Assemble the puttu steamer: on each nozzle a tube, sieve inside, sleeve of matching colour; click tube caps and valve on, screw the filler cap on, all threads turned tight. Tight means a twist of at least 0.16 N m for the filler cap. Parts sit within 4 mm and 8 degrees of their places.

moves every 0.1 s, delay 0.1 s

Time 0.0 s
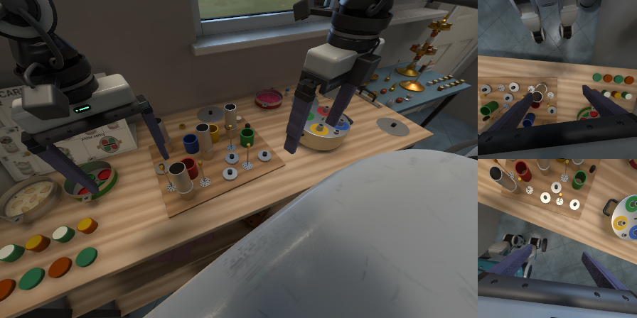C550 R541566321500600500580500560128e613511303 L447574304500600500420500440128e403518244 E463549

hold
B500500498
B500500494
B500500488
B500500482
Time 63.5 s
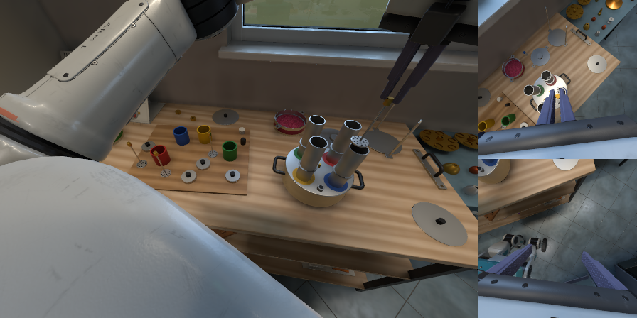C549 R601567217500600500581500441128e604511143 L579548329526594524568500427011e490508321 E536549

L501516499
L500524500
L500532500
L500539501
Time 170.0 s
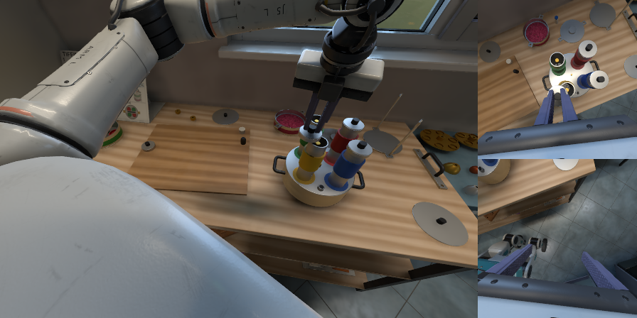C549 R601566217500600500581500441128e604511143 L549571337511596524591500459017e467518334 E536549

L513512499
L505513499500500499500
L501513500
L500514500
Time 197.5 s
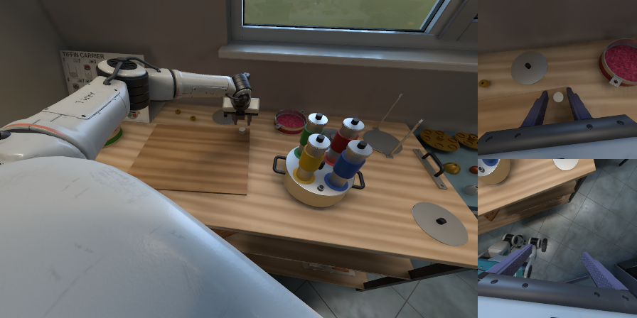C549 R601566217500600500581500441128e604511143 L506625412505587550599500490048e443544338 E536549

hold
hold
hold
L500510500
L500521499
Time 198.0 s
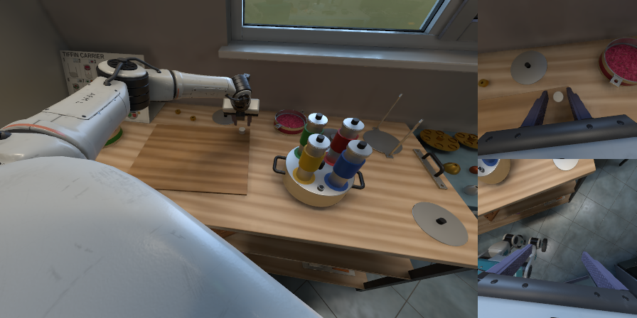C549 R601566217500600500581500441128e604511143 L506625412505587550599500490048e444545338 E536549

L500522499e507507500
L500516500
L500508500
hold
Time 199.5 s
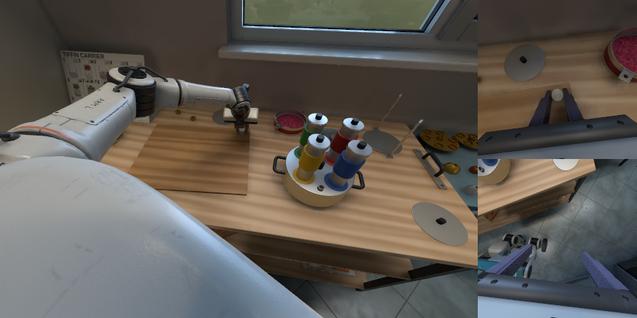C549 R601566217500600500581500441128e604511143 L506633412505587550599500490029e445547337 E536549

L503466496
L506455491
L510452484500499500500
L515455476
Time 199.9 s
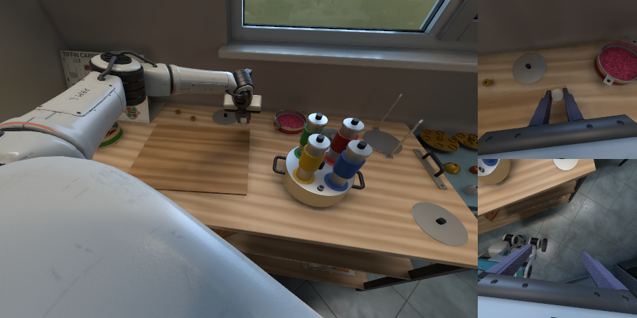C549 R601566217500600500581500441128e604511143 L509615408505586550600499490029e441540338 E536549

L519459471499498501500
L522463468499498501500e508480500
L524466465500498500500
L524469463500498499500
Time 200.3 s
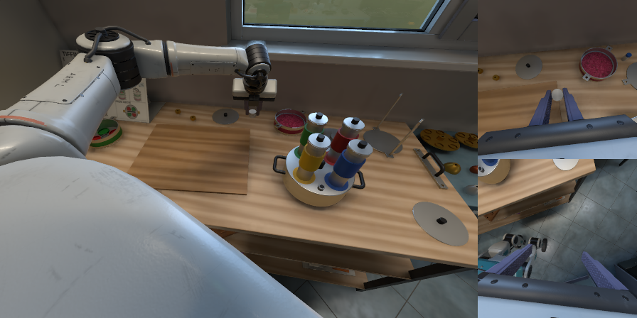C549 R601565217500600500581500441128e603510143 L518597394504586550600500493029e443530338 E536549

L526470461500498495500
L526472460501498491500
L526474459502499488500
L526475458501499487500
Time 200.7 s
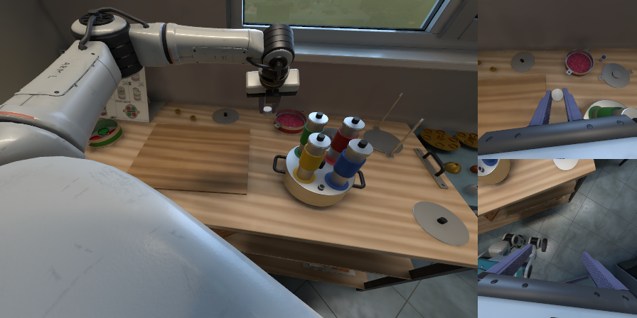C549 R601565217500600500581500441128e603510143 L527586378511585552599490495029e445527338 E536549

L527477458501498489500e507491500
L528478458501498491500e518487499
L529480458500498494500
L528482457499498497500
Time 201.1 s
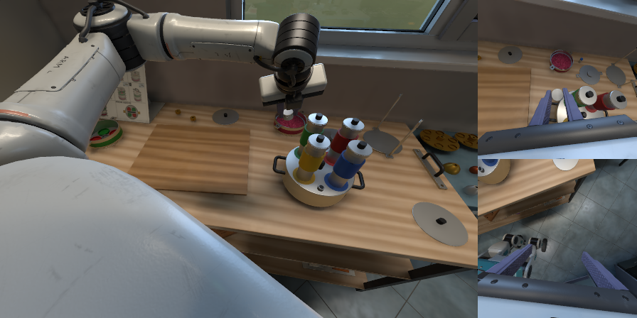C549 R601566217500600500581500441128e604511143 L541575357523581554596474498029e452522337 E536549

L528483457
L529486456500499500500
L529491456499498500500
L529497457499498500500
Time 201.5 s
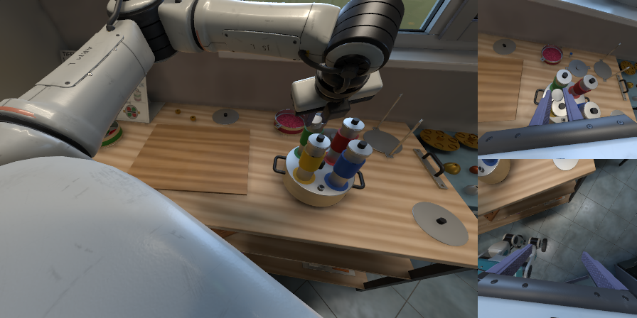C549 R601566217500600500581500441128e604510143 L553569337522581554596473501029e471518333 E536549

L525508463e539497485
L520519470499499500500
L513530481499499505500
L507538490498500511500
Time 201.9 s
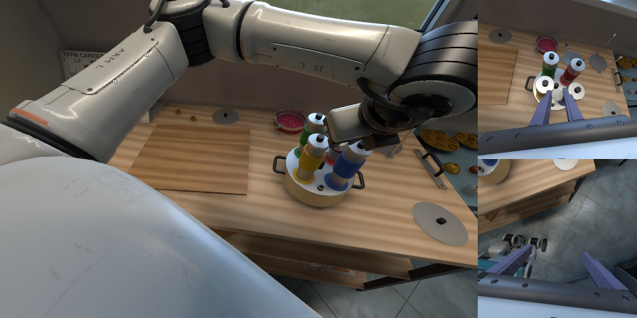C549 R601566217500600500581500441128e604510143 L562574325520582554597474503029e483518329 E536549

L504539496497500515500
L503538499497500516500
L501539500498500512500
L500540501499500506500
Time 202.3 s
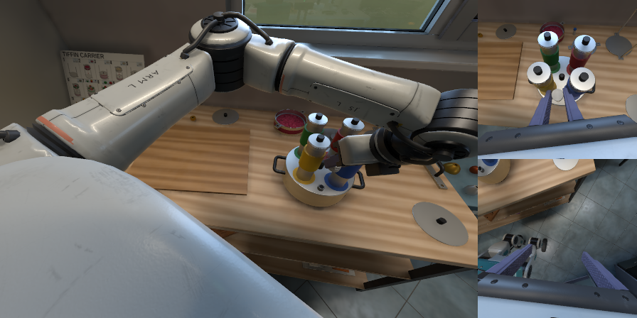C549 R601566217500600500581500441128e603511143 L563594323499586550600499504029e497527322 E536549

L500531501
L500519500
L500508500
L500502500
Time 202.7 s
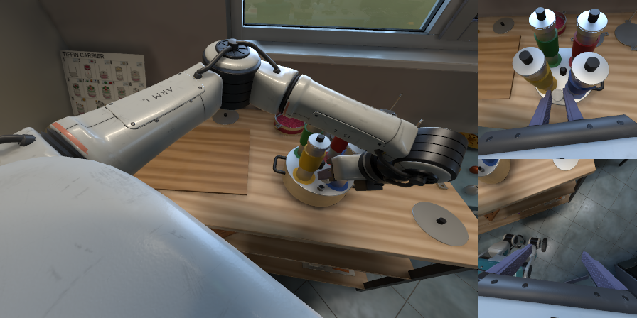C549 R601566217500600500581500441128e604511143 L563604323498586550600500504029e498532321 E536549

hold
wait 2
L500506500
L500512500
L501516499
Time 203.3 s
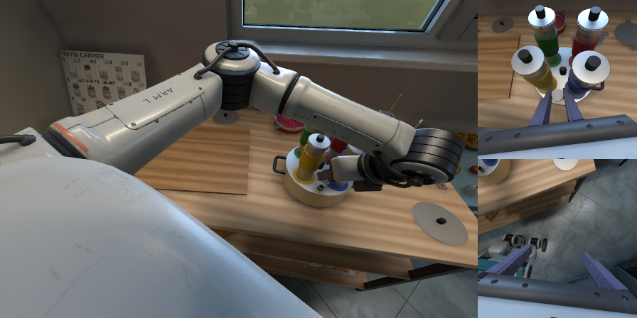C549 R601566217500600500581500441128e604511143 L563605323498587550600500504029e498533321 E536549

L501516499
L500513500500501500500
L500510500
L500508500
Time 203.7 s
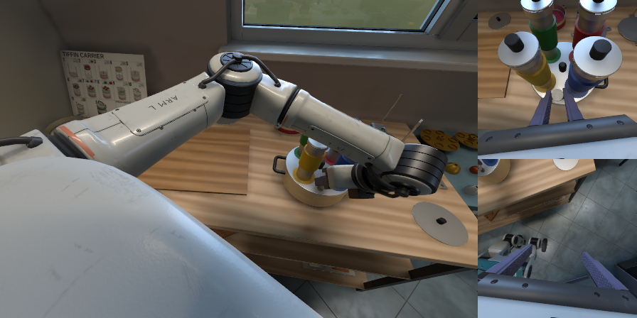C549 R601566217500600500581500441128e604511143 L564612323499586550600500503029e499537321 E536549

L500506500
L500506500
hold
hold
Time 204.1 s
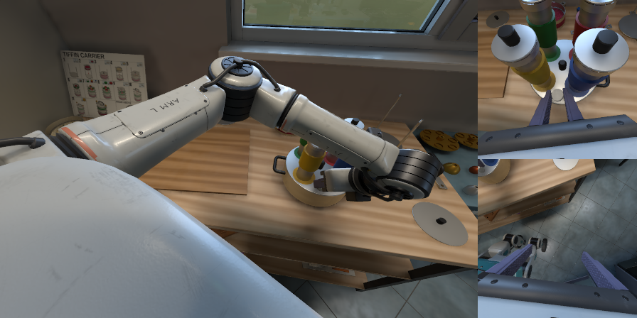C549 R601566217500600500581500441128e604511143 L564614323498586550600500503029e499538321 E536549

L501501501500508500500
L501501501500516500500
L501501501499519500500
L501501501499517500510
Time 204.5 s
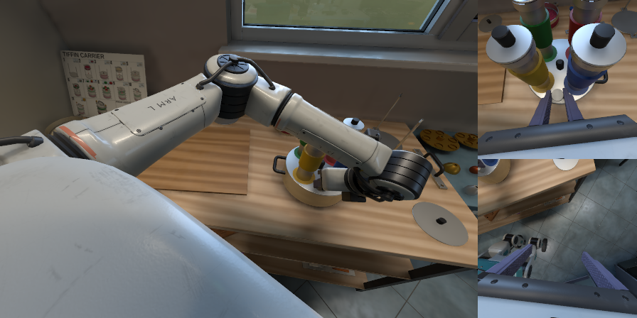C549 R601566217500600500581500441128e604511143 L564614323506586550599500488029e495537324 E536549

L501501501500511500503
hold
hold
L500500499
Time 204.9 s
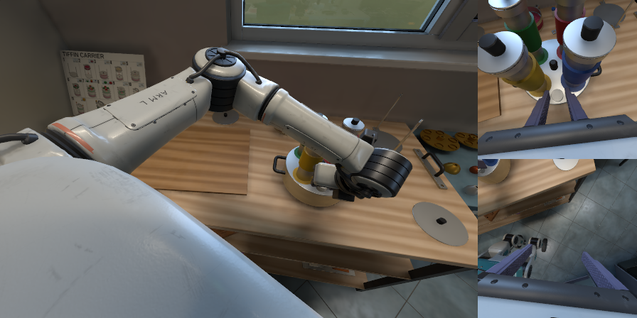C549 R601566217500600500581500441128e604511143 L564614323513587548597500474032e492536325 E536549

L500500493
L502500489
L505500502
L507500515
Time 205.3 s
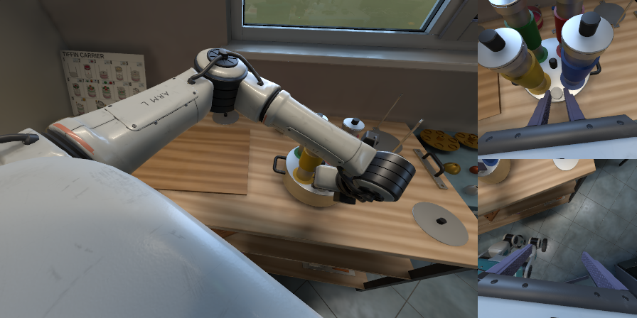C549 R601566217500600500581500441128e604511143 L564614321512586549597501475033e493536325 E536549

L502500516
L496500506
L492500491e498497502
L492500480e504496497
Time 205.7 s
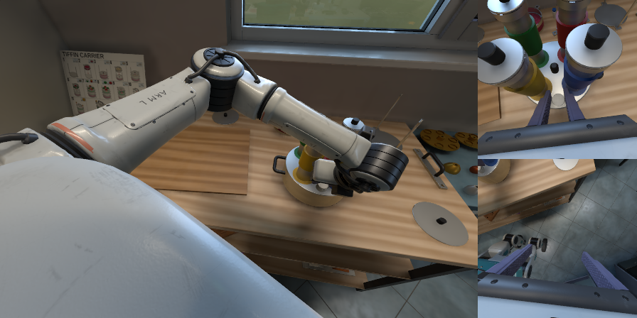C549 R601566217500600500581500441128e603511143 L564614325513587548597499475033e491536326 E536549

L497500483
L504500493
L508500509
L508500520
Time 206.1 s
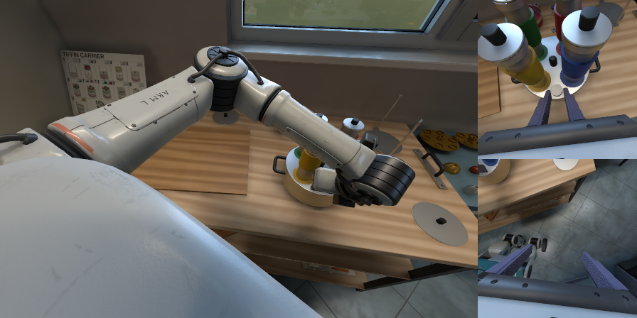C549 R601566217500600500580500441128e604511143 L564614320512587548597500475033e494536325 E536549

L503500518
L496500506
L492500491
L492500480
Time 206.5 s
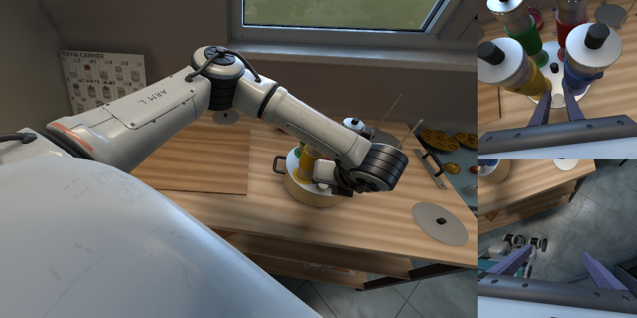C549 R601566217500600500581500441128e604511143 L564614325513587548597500475033e491536326 E536549

L497500483
L504501493
L508501509
L508500520
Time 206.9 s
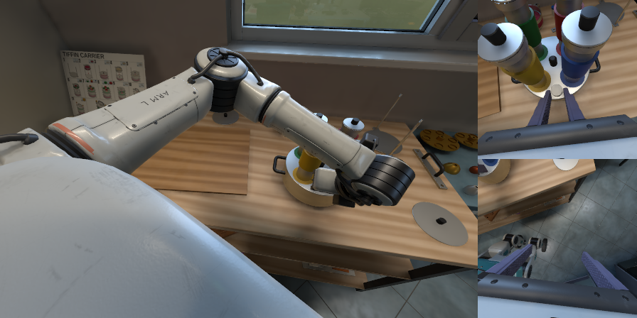C549 R601566217500600500581500441128e604511143 L564614320512587549597500475033e493536325 E536549

L503500517
L496500506
L492500491
L492500480
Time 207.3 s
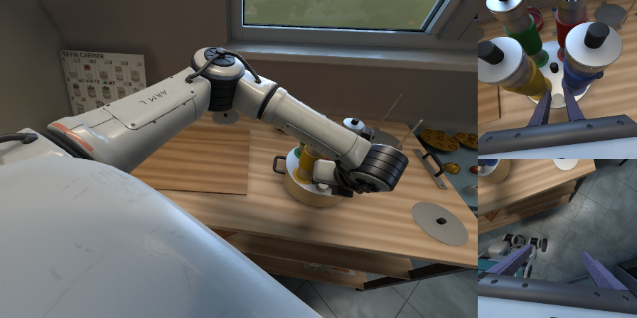C549 R601566217500600500581500441128e604511143 L564614325513587548597500475033e491536326 E536549

L497501483
L504501493
L508500509
L508500520
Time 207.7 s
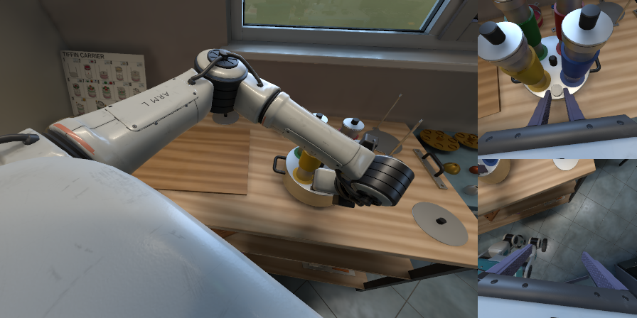C549 R601566217500600500581500441128e604511143 L564615320512587549597500475033e493537325 E536549

L503500517
L496500506
L492500491
L492500480e504497498
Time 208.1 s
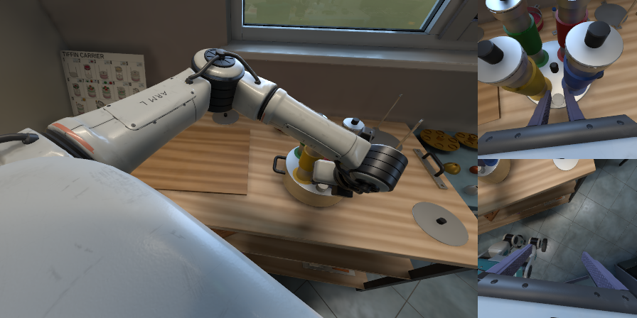C549 R601566217500600500581500441128e604511143 L564615325513587548597500475032e491537326 E536549

L497500483
L504500494
L508500509
L508501519
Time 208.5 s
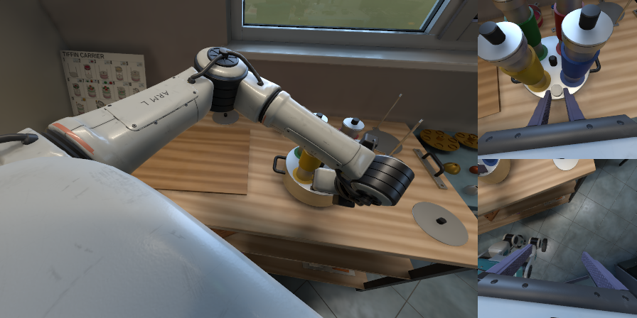C549 R601566217500600500581500441128e604511143 L564615320512587549597500475033e493536325 E536549

L503500517
L496500506
L492500491
L492500480
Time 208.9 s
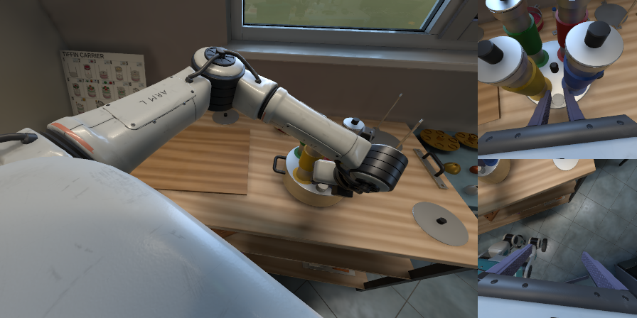C549 R601566217500600500581500441128e603511143 L564615325513587548597499475033e491536326 E536549

L497500483
L504501493
L508501509
L508501520
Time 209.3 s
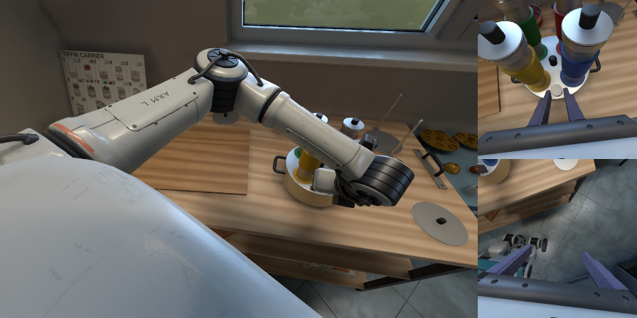C549 R601566217500600500581500441128e604511143 L564615320512587549597500475033e494537325 E536549

L503500517
L496500506
L492500491
L492500480
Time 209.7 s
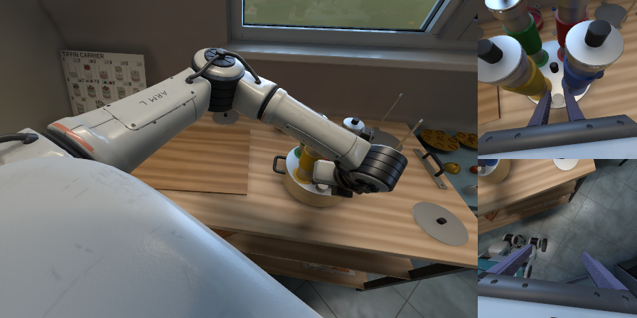C549 R601566217500600500581500441128e603511143 L564615325513587548597499475033e491536326 E536549

L497500483
L504501493
L508501509
L508500520
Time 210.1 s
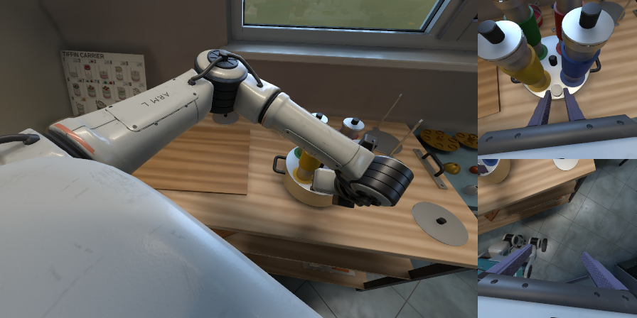C549 R601566217500600500581500441128e604511143 L564615320512587549597500475033e493537325 E536549

L503500517
L496499506
L492499491e498494502
L492500480e505496497
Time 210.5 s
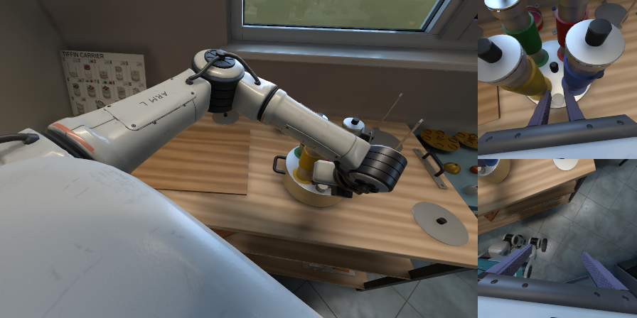C549 R601566217500600500581500441128e603511143 L564615325513587548597499475033e491536326 E536549

L497500483
L504501493
L508500509
L508500520
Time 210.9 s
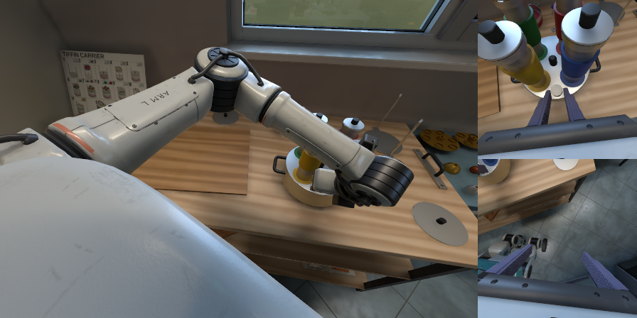C549 R601566217500600500581500441128e604511143 L564615320512587549597500475033e494536325 E536549

L503500518
L496500506
L492500491
L491500480
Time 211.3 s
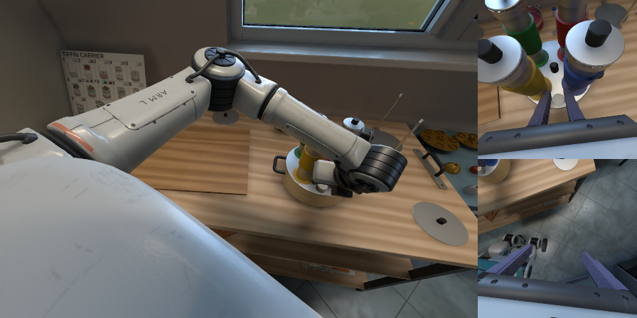C549 R601566217500600500581500441128e603511143 L564615325513587548597499475033e491536326 E536549

L493500484
L495500494
hold
hold
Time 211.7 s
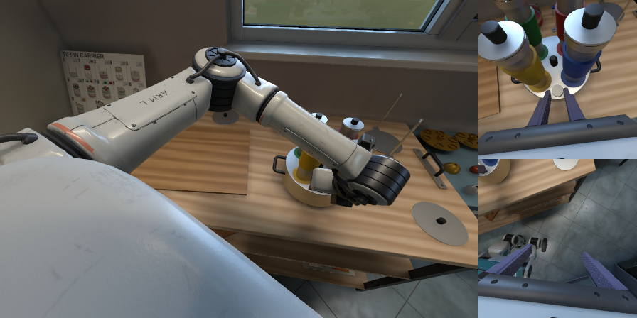C549 R601566217500600500581500441128e603511143 L563615320514586548597499474033e492536326 E536549

L502501498
L506501499
L508500510
L508500520
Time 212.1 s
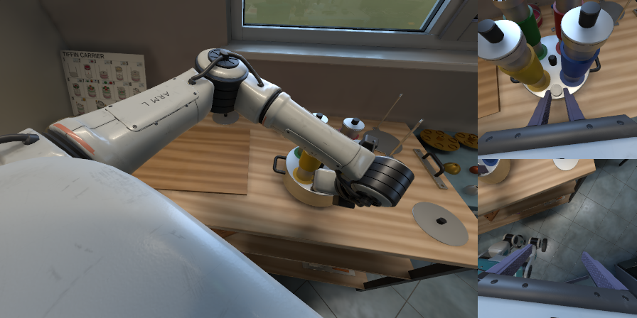C549 R601566217500600500581500441128e604511143 L564615320512587548597500475033e494536325 E536549

L503500520
L496500508
L492500491
L492500479
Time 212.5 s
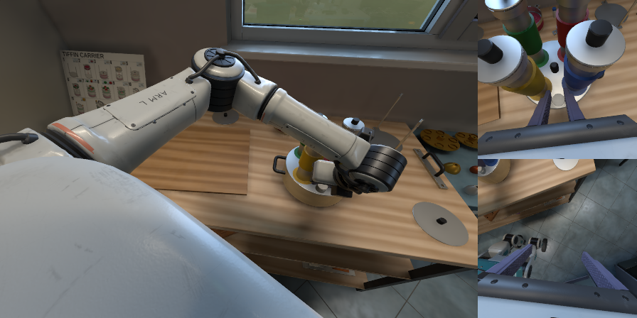C549 R601566217500600500581500441128e603511143 L564615325513587548597499475033e491536326 E536549

L497501481
L504501492
L509499510
L508500520
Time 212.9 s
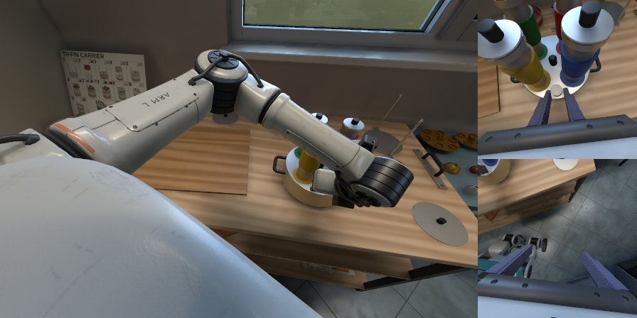C549 R601566217500600500581500441128e604511143 L564615320512587548597500475033e494537325 E536549

L503499518
L497500508
L493500492
L493500480
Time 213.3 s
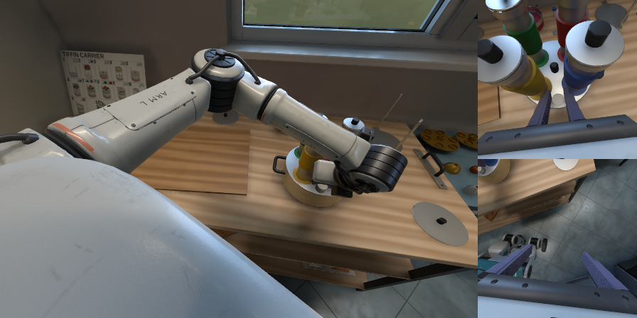C549 R601566217500600500581500441128e603511143 L564615325513587548597499475033e491537326 E536549

L497501480e508498495
L504500491
L509500509
L509500520
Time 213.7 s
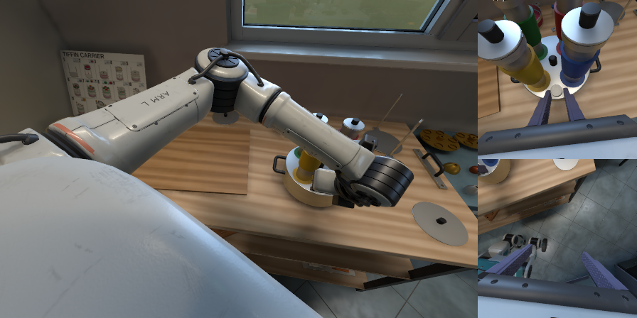C549 R601566217500600500581500441128e604511143 L564615320512587548597501475033e494536325 E536549

L504500519
L497500508
L493500492
L493500481
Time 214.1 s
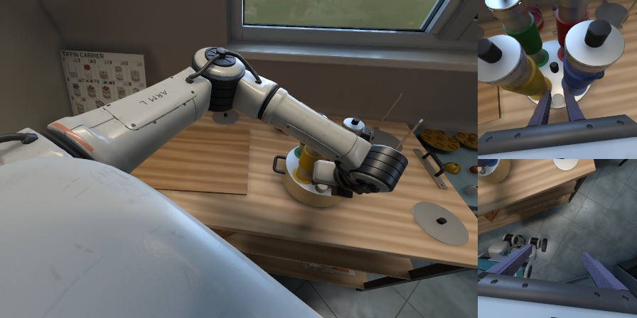C549 R601566217500600500581500441128e603511143 L564615325513587548597500475033e491536326 E536549

L497500488
L503500502
L504500507
hold
